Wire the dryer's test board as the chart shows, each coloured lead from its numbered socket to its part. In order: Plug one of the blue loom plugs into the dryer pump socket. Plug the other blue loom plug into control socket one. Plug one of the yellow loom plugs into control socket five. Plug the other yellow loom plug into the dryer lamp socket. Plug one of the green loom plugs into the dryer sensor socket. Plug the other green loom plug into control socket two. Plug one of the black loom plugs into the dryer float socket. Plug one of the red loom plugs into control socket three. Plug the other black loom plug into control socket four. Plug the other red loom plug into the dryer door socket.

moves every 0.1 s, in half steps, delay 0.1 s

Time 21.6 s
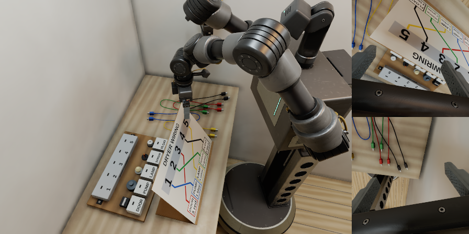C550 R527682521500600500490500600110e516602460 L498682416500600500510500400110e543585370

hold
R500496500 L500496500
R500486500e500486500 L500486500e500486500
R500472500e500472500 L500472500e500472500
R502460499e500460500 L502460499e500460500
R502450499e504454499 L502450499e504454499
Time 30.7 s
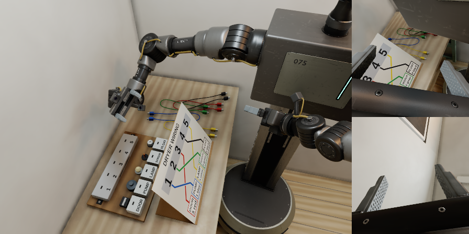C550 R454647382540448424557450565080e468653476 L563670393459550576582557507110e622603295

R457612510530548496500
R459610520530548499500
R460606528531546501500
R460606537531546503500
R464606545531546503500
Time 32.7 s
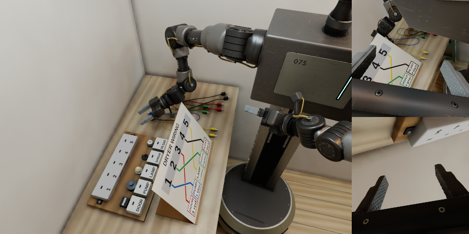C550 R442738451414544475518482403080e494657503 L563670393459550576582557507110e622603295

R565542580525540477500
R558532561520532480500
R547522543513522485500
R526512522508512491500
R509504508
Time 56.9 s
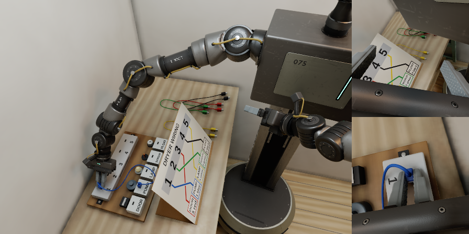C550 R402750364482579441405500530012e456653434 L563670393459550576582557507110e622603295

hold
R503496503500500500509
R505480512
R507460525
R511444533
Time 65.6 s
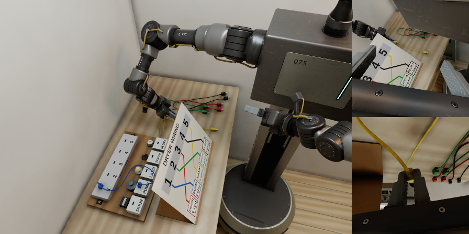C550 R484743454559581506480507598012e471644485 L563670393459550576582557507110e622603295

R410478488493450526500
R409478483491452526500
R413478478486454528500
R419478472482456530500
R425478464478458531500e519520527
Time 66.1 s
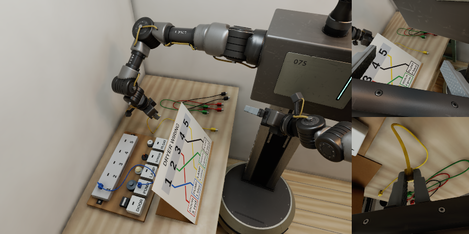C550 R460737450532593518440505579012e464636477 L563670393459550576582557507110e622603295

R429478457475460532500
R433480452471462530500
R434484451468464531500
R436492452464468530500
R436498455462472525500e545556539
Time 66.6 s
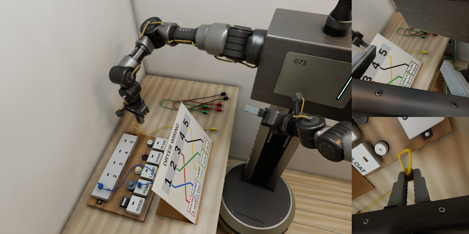C550 R442732438501600500415501553012e470641485 L563670393459550576582557507110e622603295

R439508460459476523500e551568536
R442518460456478520500e550580522
R446528464457480519500
R452534467461484514500
R461538474474490509500
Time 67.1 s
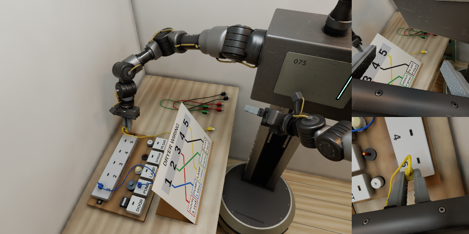C550 R426736429487592464406500533012e481656491 L563670393459550576582557507110e622603295

R473538482485494505500
R487526491
hold
hold
hold
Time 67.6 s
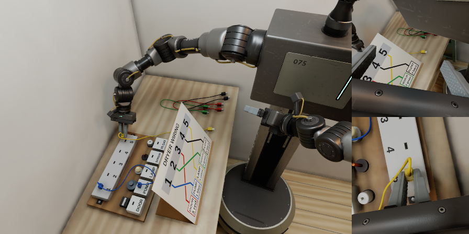C550 R421743426486588454404500529012e481662488 L563670393459550576582557507110e622603295

hold
hold
R500500497
hold
hold
hold
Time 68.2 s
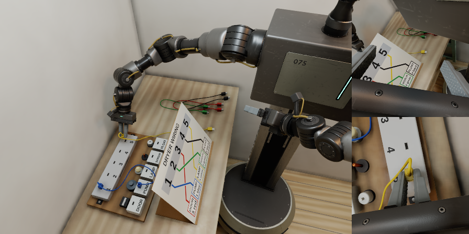C550 R421742425486588454404500530012e481662488 L563670393459550576582557507110e622603295

R502510501
R499522502
R499524502
R500518500
R504510498
R504504498
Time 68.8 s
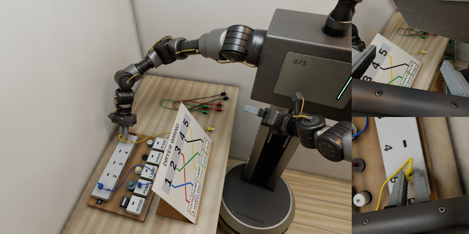C550 R421747425486588454404500529012e481664487 L563670393459550576582557507110e622603295

R503502497
R501502496
R501502496494500500500
R501502496487500502500
R501504498482500506500
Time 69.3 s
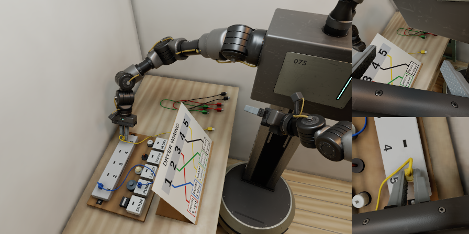C550 R421747425485587454405500530012e481665487 L563670393459550576582557507110e622603295

R501506498479500506500
R501508498483500504500
R501508498
hold
hold
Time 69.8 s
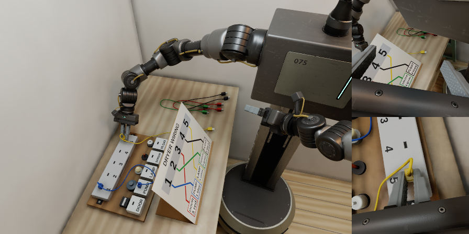C550 R422748426481580442405500530012e487669489 L563670393459550576582557507110e622603295

R501504498
hold
R501506498
R501510498
R501516498
R501522498
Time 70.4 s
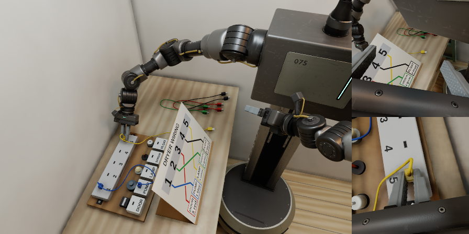C550 R422748426481579442405500530012e487669489 L563670393459550576582557507110e622603295

R501526498
R501526498501500498500
hold
R500510500
R500504500
R501498498
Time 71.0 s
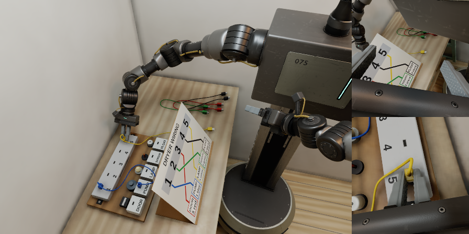C550 R422750426481579442405499530012e487670488 L563670393459550576582557507110e622603295

R501494498
hold
hold
R501494498500500500510
R501494498498500499509
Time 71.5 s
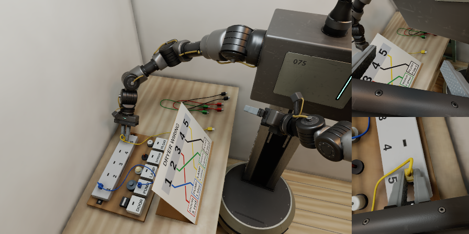C550 R422750426482580443405500530012e487670489 L562670393459550576582557507110e622603295

hold
hold
R502496504500500500509
R505480515
R509460526
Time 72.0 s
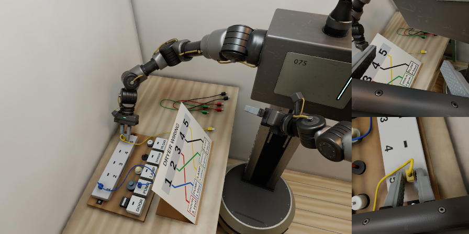C550 R422748426482579442405500530022e487669489 L563670393459550576582557507110e622603295

R512446532
R512436532500500500512
R516424530503498500500
R523422528508498497500e515474529
R547446516526496488500e499482510
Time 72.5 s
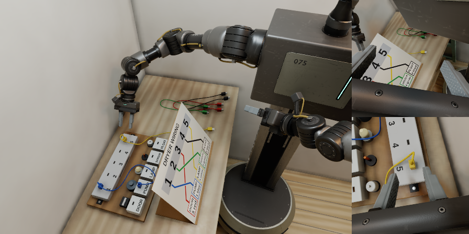C550 R425732434482581443404500530042e491661498 L563670393459550576582557507110e622603295

R571484506542496478500
R590514503550498472500
R600534513552506468500
R605542525547514464500e453462472
R612546533544520461500e452462469
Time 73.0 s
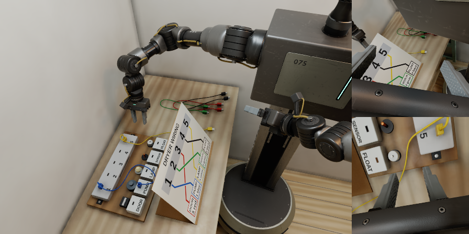C550 R446731437501597477406509533042e485654497 L563670393459550576582557507110e622603295

R614548540538528459500e460470470
R612546539534532461500e470484474
R606540536531536464500e474484478
R603534531529542467500e479490479
R597528526529546470500e489502485
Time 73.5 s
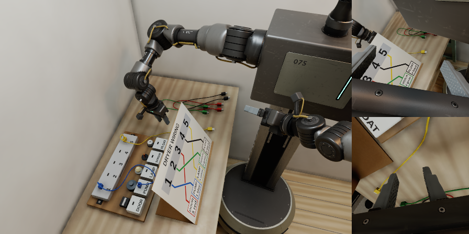C550 R474743446532595502425524562042e476647491 L563670393459550576582557507110e622603295

R592524519526548473500e492506488
R588518515525548474500e500512494
R585512512527550475500e504510501
R580508506525550477500e507514504
R577506503524550476500e516520512
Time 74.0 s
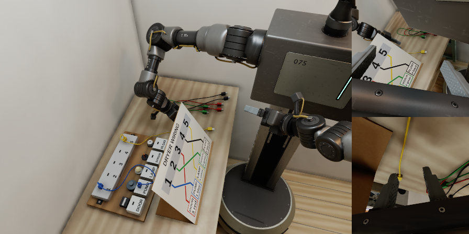C550 R497748450555583504464519592042e475649489 L563670393459550576582557507110e622603295

R577504500522550474500
R574502497518550473500
R575500496514548472500
R569500496511544472500
R556500496508536475500
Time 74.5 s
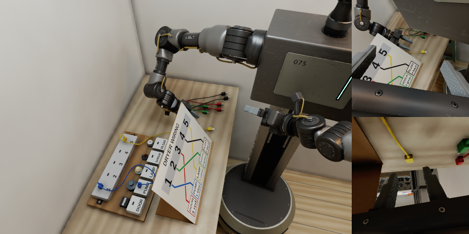C550 R516749450572568489510505599042e483656495 L563670393459550576582557507110e622603295

R542498497506528481500
R524498497504516490500
hold
hold
hold
hold
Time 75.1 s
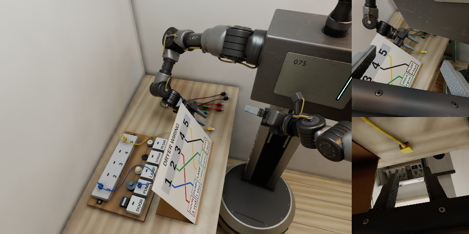C550 R524748449577560478528499596042e491660499 L563670393459550576582557507110e622603295

hold
R500500503
hold
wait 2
R511524496498496499500
R521546491498494499500
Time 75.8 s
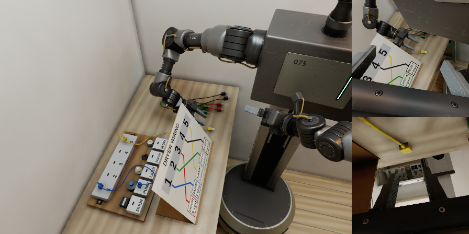C550 R524748449577560478527500596042e491660499 L563670393459550576582557507110e622603295

R523552491500494500500
R522548493
R520542496
R518534497
R510520498
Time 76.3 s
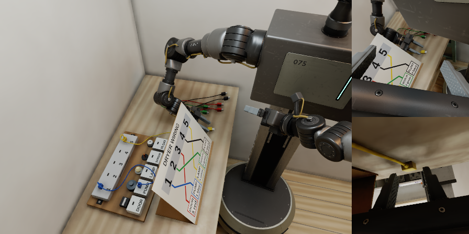C550 R529761447578560481524500597042e493671494 L563670393459550576582557507110e622603295

hold
hold
R500500500499500502460
R500500500499500502460
R500500500500500500460
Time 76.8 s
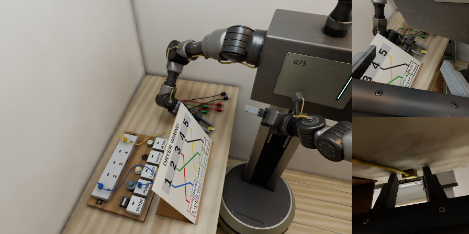C550 R530763447578560481524500597039e494673493 L563670393459550576582557507110e622603295

R500500497500500500468
R501500498
hold
hold
hold
R500496500
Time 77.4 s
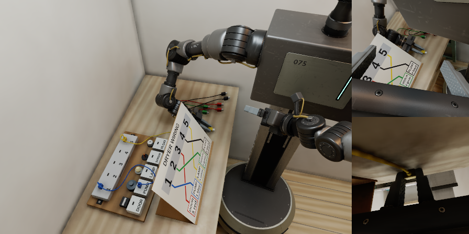C550 R530763447578560481524500597019e494673493 L563670393459550576582557507110e622603295

R496480502
R489462504
R485448505
R486446504
R490464502
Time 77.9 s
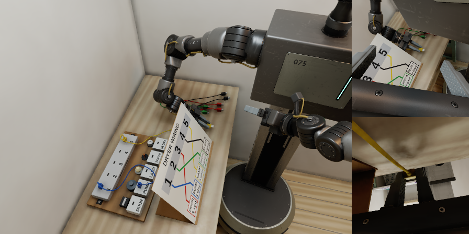C550 R528755448577561481524500597019e492667496 L563670393459550576582557507110e622603295

hold
hold
hold
hold
R484500491489496509500
R463500484479492519500
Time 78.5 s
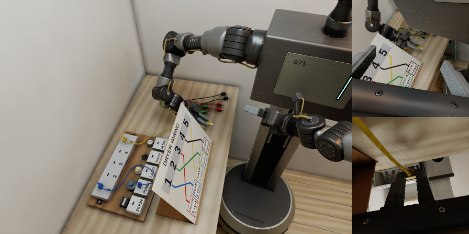C550 R527752448578560481524500597019e491664497 L563670393459550576582557507110e622603295

R449498477466488527500
R441498473458484527500
R438496470451482523500
R440494469446480517500
R445488469447476512500
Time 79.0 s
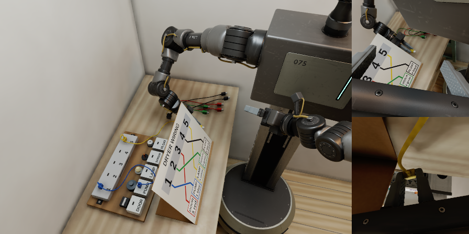C550 R514751442567567469509534594019e490659499 L563670393459550576582557507110e622603295

R446482464447474510500
R446476461448474508500
R446472459448472508500
R447468457449470507500
R449462456449470507500
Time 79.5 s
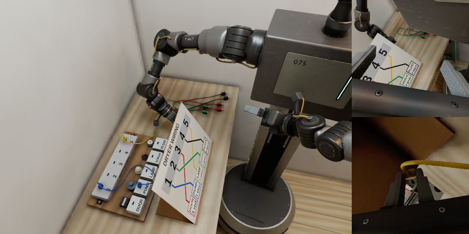C550 R501747434570556456488570570019e481658491 L563670393459550576582557507110e622603295

R448458453449470507500
R451456453454470508500
R454458455458472509500
R460460460462476507500
R466464463467480508500
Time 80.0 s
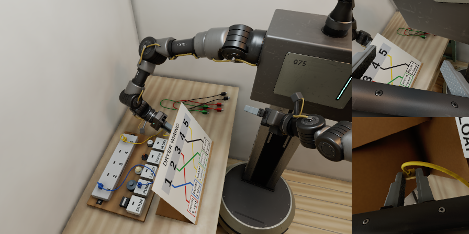C550 R486736421580540455467591523019e466655472 L563670393459550576582557507110e622603295

R471468467472484508500
R472470471474484506500
R472470471475484507500
R474470469477484509500e474476441
R475470471478486507500e476472442
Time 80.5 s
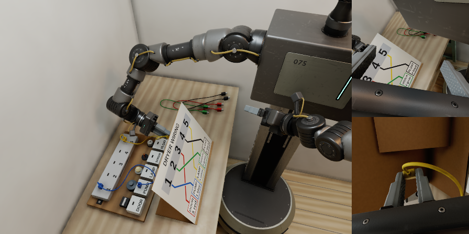C550 R478727412584534458459591493019e459652456 L563670393459550576582557507110e622603295

R471468470477486509500e477468444
R469468468475484507500e483462440
R463462466472484511500e483458443
R450448457467484519500e484450452
R438438446464486530500
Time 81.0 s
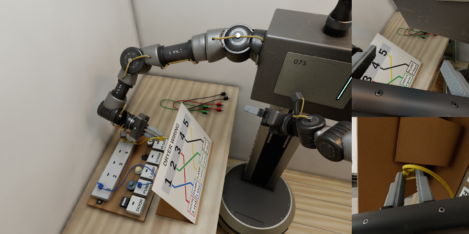C550 R470719404587532462455583467019e454643441 L563670393459550576582557507110e622603295

R432434441464492538500
R432440441466500545500
R437464451471502549500
R445494460472496550500
R463538473478484550500
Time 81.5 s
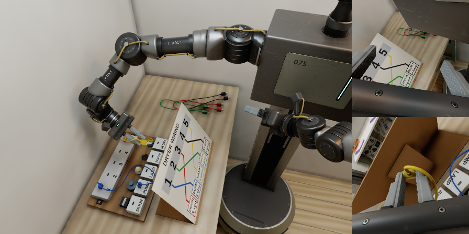C550 R454705391577547456436553445019e452631444 L563670393459550576582557507110e622603295

R479574485484472547500
R492594491485464545500
R501596496483462541500
R507584498481460537500
R513570498481460531500
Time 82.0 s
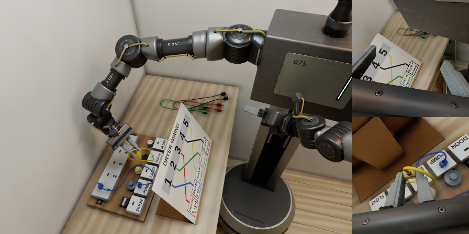C550 R447722386561569462439510421019e452634442 L563670393459550576582557507110e622603295

R515558495482460527500
R516552490483464522500
R512550492488476516500
R508546494493486508500
R504528498
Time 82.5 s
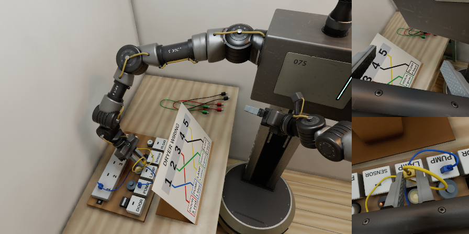C550 R451738384556577470468486406019e452639436 L563670393459550576582557507110e622603295

hold
hold
R502498501499500502500
hold
hold
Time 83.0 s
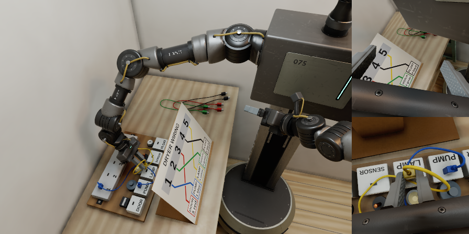C550 R451742384556578470471485406019e453641434 L563670393459550576582557507110e622603295

R508506494
R515514492500502500500
R512516495
R502514501
R492508503
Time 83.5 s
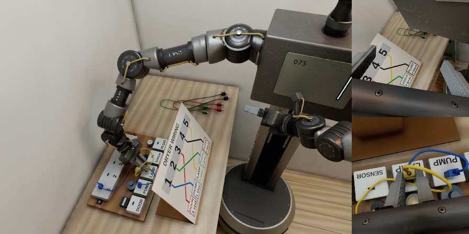C550 R453744383555578470470484406019e453642434 L563670393459550576582557507110e622603295

R490504505
R495504503
R499508502
R499508502
R497508503
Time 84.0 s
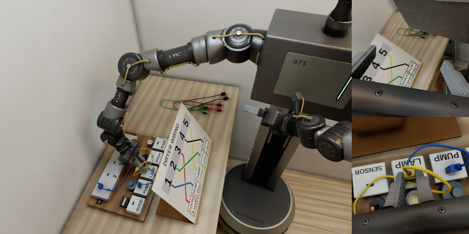C550 R452746384555578469470484406019e453644433 L563670393459550576582557507110e622603295

R499508504
R500510506504500501500
R502510507508500499500
R502510507514500499500
R502512504520500496500
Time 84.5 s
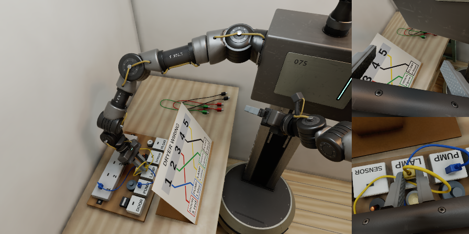C550 R451746384556577470470485406019e453644432 L563670393459550576582557507110e622603295

R500514503524498494500
R500516500520498496500
R501516498511500499500
R503510497506500500500
hold
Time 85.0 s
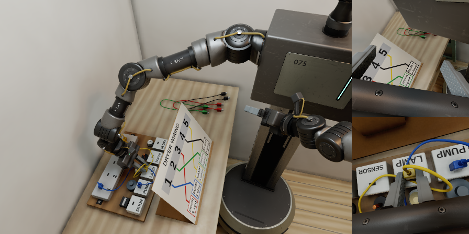C550 R451747383559579480470499405019e454646422 L563670393459550576582557507110e622603295

hold
hold
R501512498
R501518498
R501522498
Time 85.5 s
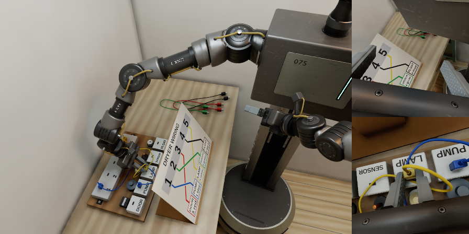C550 R451748383559579481470500405019e454646421 L563670393459550576582557507110e622603295

R501526498
R501522498
hold
R501512498
R501506498
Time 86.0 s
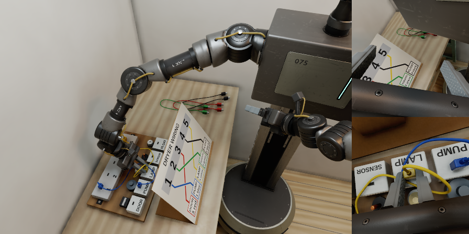C550 R451749383560578481470500405019e455648419 L563670393459550576582557507110e622603295

R501500498
R501496498
hold
hold
R501496498500500500510
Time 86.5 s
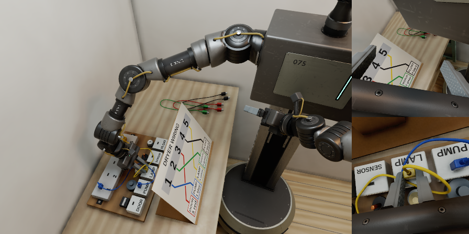C550 R451749383559579482470500405019e455647421 L562670393459550576582557507110e622603295

R501496498500500500509
R500496500
hold
R499496502500500500509
R488480505
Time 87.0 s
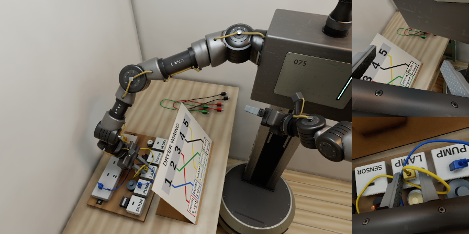C550 R451748383559579482470500405028e454647421 L563670393459550576582557507110e622603295

R475462507
R469448508
R471440509500500500505
R471428512
R477424517503506500500
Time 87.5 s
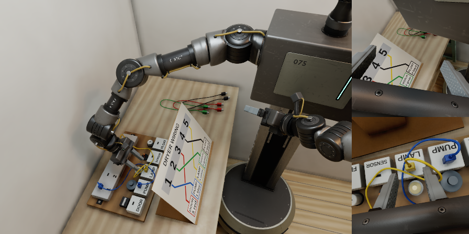C550 R445738385558579482470500405042e453640422 L563670393459550576582557507110e622603295

R500448534512522505500
R524478555523538510500
R539504565529546509500
R544518562529548506500
R545526558530548505500
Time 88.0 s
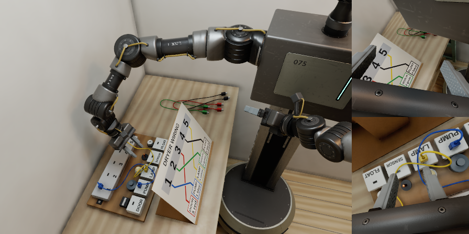C550 R447728395550585480448511415042e452631443 L563670393459550576582557507110e622603295

R547526556530548505500
R545526558531548503500
R547524562533548502500
R549522563533546502500
R549520563536544502500
